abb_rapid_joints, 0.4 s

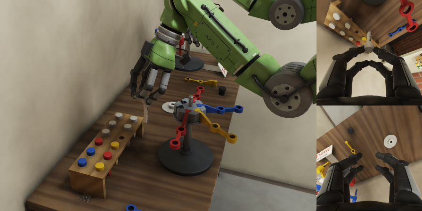R joints 17 -19 73 59 118 151 37, 464 -315 234, 0 0 -100, 45 89 0, 29, tips 18 -23 146, 18 22 146, -18 23 146, -18 -23 146. L joints -18 -8 40 91 103 140 89, 515 152 242, 31 29 -90, -70 72 -1, 17, tips 18 15 147, 18 -18 146, -18 -6 143, -18 6 143. Torso joints 817. Base. Camera 273 814 647, 24 -82 -52, -95 -30 3
T_ROB_R: MoveAbsJ [17.1,-18.6,73.2,59.4,117.6,151.0,36.9], vmax, fine, tool0;
T_ROB_R: g_MoveTo 29.3;
T_ROB_R: Set_thumb [18.3,-22.8,146.4];
T_ROB_R: Set_index [18.4,22.5,146.2];
T_ROB_R: Set_middle [-18.4,22.7,146.4];
T_ROB_R: Set_ring [-18.4,-22.7,146.5];
T_ROB_L: MoveAbsJ [-18.5,-7.9,40.2,90.9,102.9,139.7,88.5], vmax, fine, tool0;
T_ROB_L: g_MoveTo 16.8;
T_ROB_L: Set_thumb [18.3,15.2,146.6];
T_ROB_L: Set_index [18.4,-17.7,146.3];
T_ROB_L: Set_middle [-18.4,-6.2,142.8];
T_ROB_L: Set_ring [-18.4,6.1,142.6];
Set_torso [816.5];
Set_base [0.0,0.0,0.0];

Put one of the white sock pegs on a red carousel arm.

T_ROB_R: MoveAbsJ [17.0,-17.9,71.9,59.8,118.3,150.1,37.7], vmax, fine, tool0;
T_ROB_R: g_MoveTo 29.4;
T_ROB_R: Set_thumb [18.3,-23.0,146.1];
T_ROB_R: Set_index [18.4,22.7,146.1];
T_ROB_R: Set_middle [-18.4,22.1,146.6];
T_ROB_R: Set_ring [-18.4,-23.3,145.9];
T_ROB_L: MoveAbsJ [-21.8,-28.3,53.2,102.2,91.2,152.2,79.4], vmax, fine, tool0;
T_ROB_L: g_MoveTo 1.8;
T_ROB_L: Set_thumb [18.3,1.8,141.1];
T_ROB_L: Set_index [18.4,1.5,138.8];
T_ROB_L: Set_middle [-18.4,1.6,138.9];
T_ROB_L: Set_ring [-18.4,-1.0,138.7];
Set_torso [820.3];
Set_base [0.1,-0.1,0.0];
